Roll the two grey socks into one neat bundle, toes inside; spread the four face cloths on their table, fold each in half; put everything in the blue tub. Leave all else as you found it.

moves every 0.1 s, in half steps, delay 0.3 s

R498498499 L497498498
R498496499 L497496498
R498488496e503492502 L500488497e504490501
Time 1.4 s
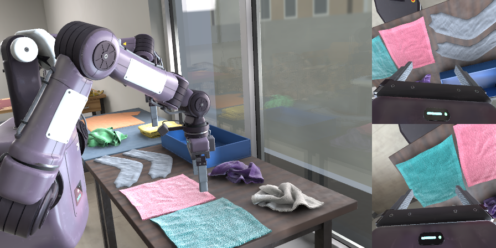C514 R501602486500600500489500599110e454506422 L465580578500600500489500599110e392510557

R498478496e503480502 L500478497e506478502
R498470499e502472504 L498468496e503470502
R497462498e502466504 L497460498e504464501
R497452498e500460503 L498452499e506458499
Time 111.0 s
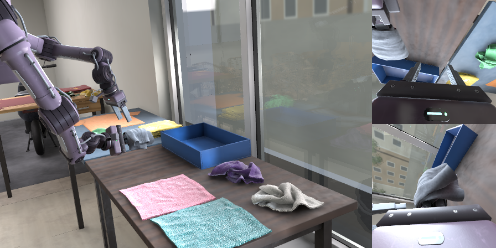C514 R444605615577517562519586452005e404553511 L427591641527594522438500578068e347510665

hold
hold
hold
hold
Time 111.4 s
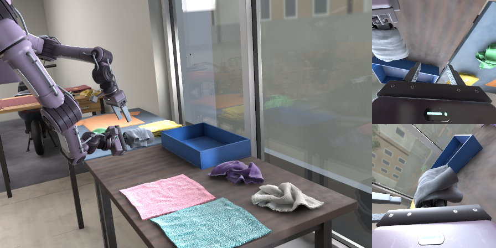C514 R444605615577517562530575442005e405552512 L428591641527594522438500578068e347510665

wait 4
B500503500
B500512500
B500524500
R495498504 B501536500
B501544500
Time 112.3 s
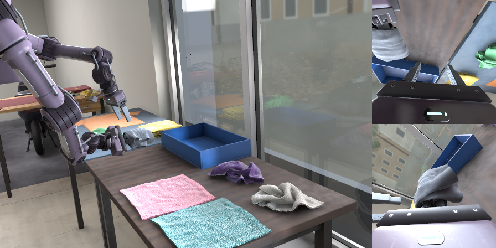C514 R444605615577517562530576442005e405552512 L427590642527594522438500578068e347510665

B501549499
B501550499
L499496494 B501547499
L500496493500500500500 B501540500
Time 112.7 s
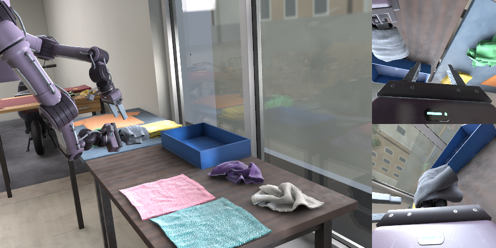C514 R437605630577517562530576442005e399552525 L420591657527594522438500578068e340510678

B501531500
B500519500
B500507500
hold
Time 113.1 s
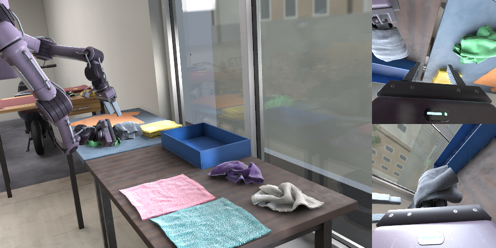C514 R428605649577517562530575442005e389552543 L411591675527594521438501578068e331510697

hold
hold
R496498505498500499500
hold
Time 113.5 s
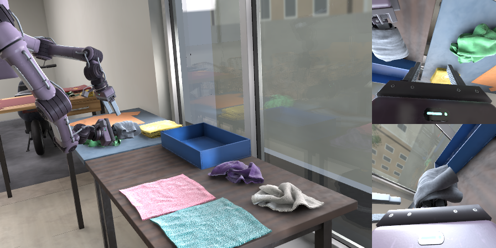C514 R427605651577517562530576442005e387552547 L410590677527594521438500578068e329510701

R497498500
hold
hold
hold
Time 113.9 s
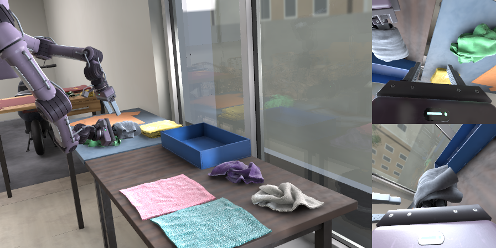C514 R427605651577517562530575442005e387552548 L410591677527594521438500578068e329510701

hold
hold
R498500499492498494500 L508498503499510502497
R498502499481494489500 L516500505498522506492
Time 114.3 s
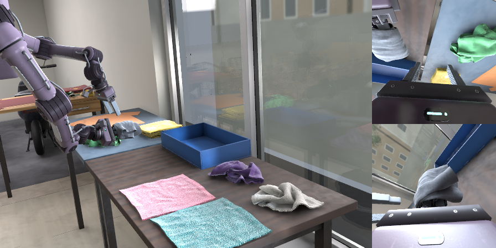C514 R427605651577517561530575442005e387552548 L410590677527594521438500578068e329510701

R500502497478492486500 L521500505500524507500
R501502496478492486500 L520500502498524506487
R498504496478494486500 L519500501498524506500
R497506498479494485500 L519500501498524506495
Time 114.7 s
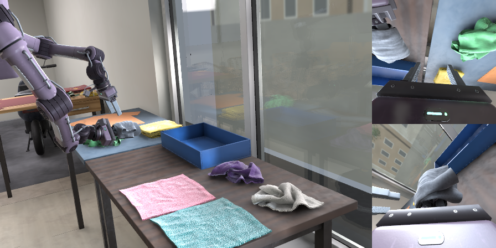C514 R427605651576518562536568436005e388552548 L412591679526595518446499584068e330509701

R497506498479492485500 L517502500498524506500
R498506496478492486500 L516502499500526507495
R500506497478494486500 L517502497500526507500
R500508497478494486500 L515502496497524508495
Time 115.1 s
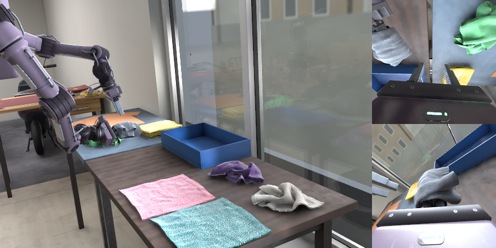C514 R426607651575520563546553428005e390551548 L417591680525596511463498593050e333508700

R498508496478492486500 L514504495497524508500
R498508496481492486500 L512504494498524506495
R497510498481494486500 L510504493498524506500
R497510498479494488500 L509504491500524507495
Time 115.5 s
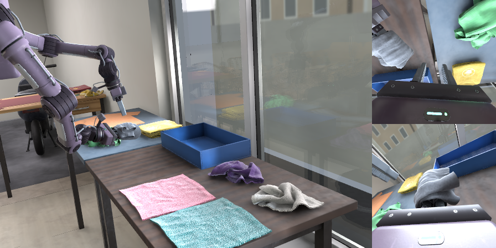C514 R426609651574524563554535423005e392550548 L421592680520598505482499598040e337508698

R497508498483496493500 L507504490500524507500
R498510496490498497500 L505504489498524506497
R498512496496498499500 L504504488499522504500
R495514496496498499500 L504506488502522504496
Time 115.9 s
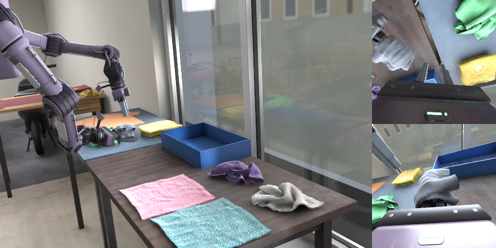C514 R426611651573526563561517422005e393549549 L423594678516599501501499600030e342507696

R495514496493498500500 L503508485502522504500e526494484
R494516498493498500500 L503510482502522504497
R497516498494498501500 L506510482503522502500
R494518498494498501500 L506512482503522502497
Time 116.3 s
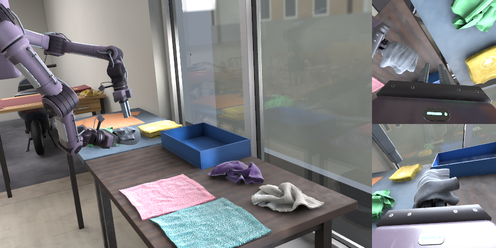C514 R425615651573529563562513422005e393549549 L424596676512599498518500598023e346507693

R494518498494498501500 L504514481502520504500
R494520498494498498500 L504516478502522504496
R495522496494500498500 L505516476502522504500
R492522497494500501500 L503518475502522504497
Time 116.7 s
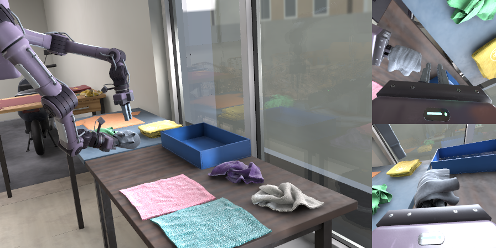C514 R425618651572532562563510423005e392550550 L426598673509600498533499594017e351506690

R491520499494498501500 L503518475503522502500
R494522498493498500500 L502520474503522502500
R494524498493498500500 L501520471502522504500
R494522498494498501500 L501520471500520503496
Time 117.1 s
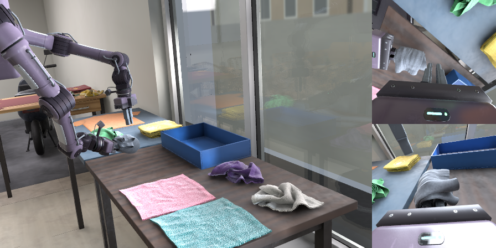C514 R424623651571534561563507423005e389551552 L427602669506600498549499587010e356507686

R494512498 L500522470500520503500
R497502498498500499500 L501522468502522504495
L499522467502522504500
L496522468503520502500
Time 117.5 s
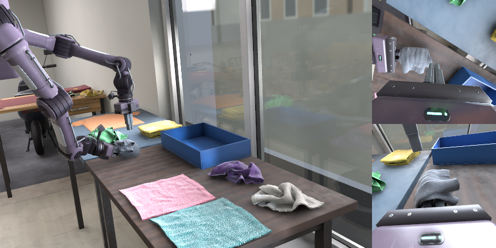C514 R423629650570538561564504423005e386551554 L428608662503600499564499577002e360509680

L497512480502512501500
L497502493
hold
hold
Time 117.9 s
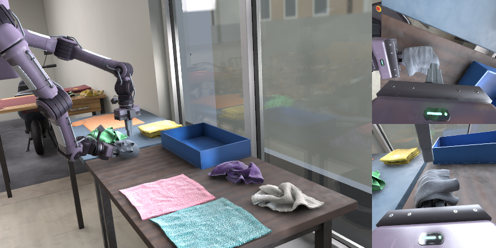C514 R422630650570538560564504423005e385552554 L428613655500600500575500566000e364511674

hold
hold
L495510494
L491520491
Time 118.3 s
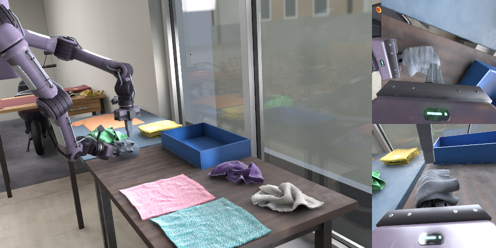C514 R422629651570537560564504423005e385551554 L428613656500600500576500565000e364511673

L489524492
L489524492
L490522493
L492522494
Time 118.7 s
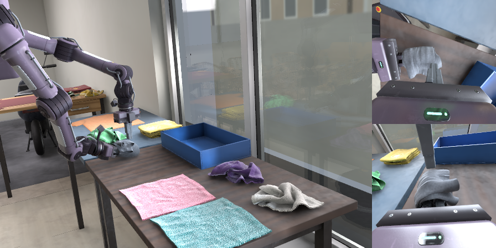C514 R422629651570537560564504423005e385551554 L427616655500600500576500566000e364513673

L494522495
L495520496
L495518496
L495520496
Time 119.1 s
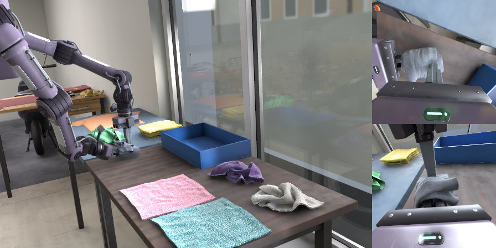C514 R422630650570538560564504423005e385551554 L426622654500600500575500566000e363515671

L495522496
L494522498
L492524497
L492524494
